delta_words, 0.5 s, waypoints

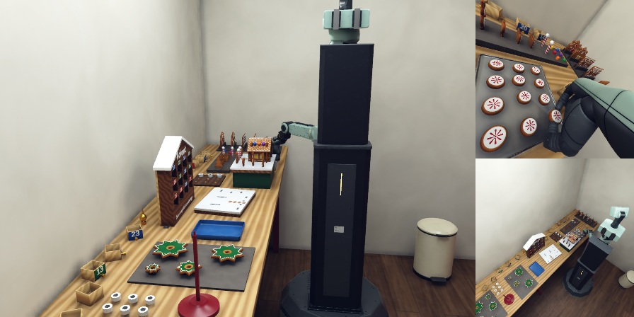R 203 738 2510, 0 100 1, -57 -1 82, 15, tips 22 32 128, 23 81 131, 8 53 80, -13 50 71. Base. Camera 1611, -1 28 96, 100 2 0

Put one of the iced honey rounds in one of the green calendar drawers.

R left 42 up 65 away 101 ccw 21 close 3t500501499i500497499m500500500r500500500 B500500500
